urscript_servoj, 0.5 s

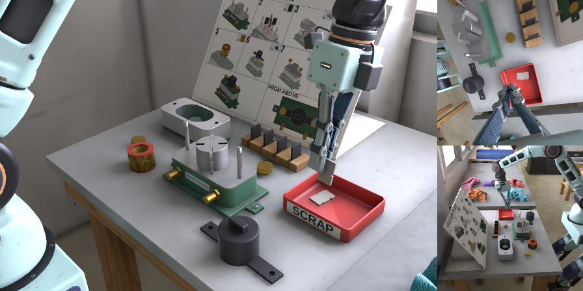R joints 5 35 -21 86 9 75 -116, 483 -172 101, -23 4 -97, 97 -2 -23, 3. Torso joints 278. Camera -55 -538 513, 57 64 -51, 73 -68 -5
servoj([0.0849, 0.6109, -0.3715, 1.4971, 0.1576, 1.3043, -2.0228])
rq_move(250)
set_torso([0.278])

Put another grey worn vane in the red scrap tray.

servoj([0.1487, 0.7871, -0.3771, 1.3770, 0.1963, 1.2786, -1.9345])
rq_move(255)
